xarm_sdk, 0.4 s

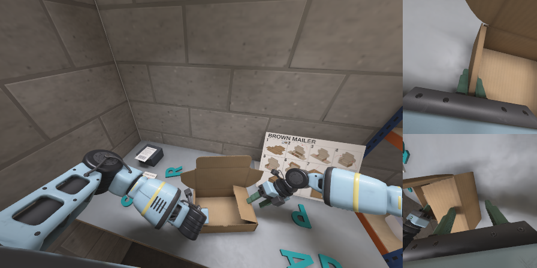R 421 -192 76, -5 55 -84, 14 -83 -55, 68. L 375 73 24, 51 7 -86, 15 -99 1, 9. Base. Camera 95 9 660, 81 9 -58, 11 -99 0
right.set_servo_cartesian([421.5, -191.7, 76.1, -146.8, -1.8, 8.2])
right.set_gripper_position(526)
left.set_servo_cartesian([374.7, 73.1, 24.1, 179.6, -30.9, 8.8])
left.set_gripper_position(70)
base.move(0.0, 0.0, 0.0)

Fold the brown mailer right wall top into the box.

right.set_servo_cartesian([413.6, -161.7, 69.4, -153.4, -9.0, 8.4])
right.set_gripper_position(464)
left.set_servo_cartesian([375.8, 71.5, 21.5, 178.8, -32.3, 9.1])
left.set_gripper_position(1)
